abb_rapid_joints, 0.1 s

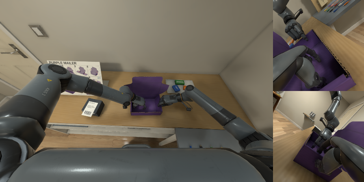R joints 10 53 -29 93 116 -62 -89, 442 -193 56, 2 41 -91, 4 91 41, 0, tips 17 41 119, 25 65 124, 6 45 64, -14 42 57. L joints 73 36 -113 98 83 -12 -16, 442 -26 19, 0 0 -100, 1 100 0, 32, tips 17 -13 124, 26 -79 125, 6 -44 75, -13 -40 66. Torso joints 767. Base. Head 0 55. Camera 118 0 711, 58 0 -82, 0 -100 0
T_ROB_R: MoveAbsJ [9.9,53.3,-29.2,93.1,115.7,-62.0,-88.9], vmax, fine, tool0;
T_ROB_R: g_MoveTo 0.0;
T_ROB_R: Set_thumb [16.7,40.5,119.0];
T_ROB_R: Set_index [25.1,64.6,123.7];
T_ROB_R: Set_middle [5.6,45.1,63.6];
T_ROB_R: Set_ring [-13.5,42.4,56.7];
T_ROB_L: MoveAbsJ [73.3,36.1,-112.7,97.8,82.7,-11.6,-15.9], vmax, fine, tool0;
T_ROB_L: g_MoveTo 31.6;
T_ROB_L: Set_thumb [16.7,-13.0,123.6];
T_ROB_L: Set_index [26.4,-78.6,124.8];
T_ROB_L: Set_middle [5.6,-43.7,74.7];
T_ROB_L: Set_ring [-13.1,-39.9,66.5];
Set_torso [766.7];
Set_base [0.0,0.0,0.0];
Set_head [0.1,54.9];

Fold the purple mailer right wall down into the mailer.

T_ROB_R: MoveAbsJ [12.1,55.2,-34.0,97.1,107.6,-57.7,-81.1], vmax, fine, tool0;
T_ROB_R: Set_thumb [18.7,50.5,116.0];
T_ROB_R: Set_index [23.1,43.6,114.7];
T_ROB_R: Set_middle [5.6,45.2,63.6];
T_ROB_R: Set_ring [-13.3,41.7,57.1];
T_ROB_L: MoveAbsJ [72.5,35.1,-112.9,96.0,86.2,-11.1,-19.5], vmax, fine, tool0;
T_ROB_L: g_MoveTo 31.7;
T_ROB_L: Set_thumb [17.5,-14.6,123.7];
T_ROB_L: Set_index [26.5,-80.8,125.3];
T_ROB_L: Set_middle [5.6,-43.7,74.9];
T_ROB_L: Set_ring [-13.1,-39.9,66.6];
Set_torso [765.5];
